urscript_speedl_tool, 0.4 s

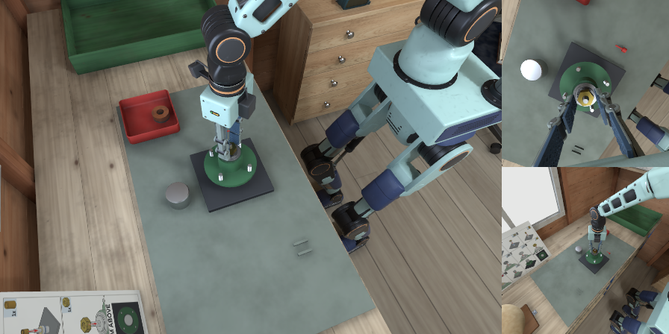R -31 602 430, 0 100 0, 45 0 89, 38. Base. Camera 748, 2 85 52, 100 -3 0

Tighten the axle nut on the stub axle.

speedl(in_tool([-0.001, 0.000, 0.001, 0.00, 0.00, -2.18]), a=5)
rq_move(184)
set_base([0.000, 0.000, 0.000])
